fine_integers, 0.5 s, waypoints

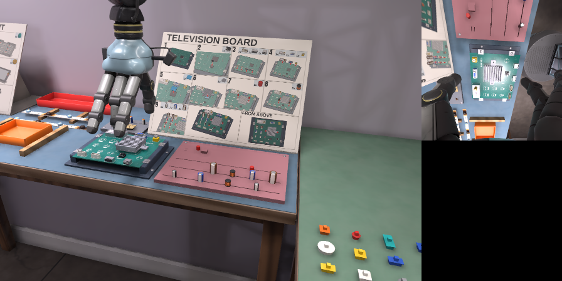R 638 -142 102, -3 0 -100, -100 9 3, 131, tips 0 -79 176, 30 124 157, 0 75 178, -30 125 157. Camera -27 -426 379, 89 14 -43, 16 -99 2
63781,-14234,10153,21031,-23021,-330,13116,0,-7915,17606,3034,12441,15664,0,7531,17802,-3034,12467,15692

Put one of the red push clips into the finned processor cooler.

65044,-17659,10877,20983,-22967,-409,9873,0,-6518,17533,3034,12450,15654,0,5493,17799,-3034,12428,15698
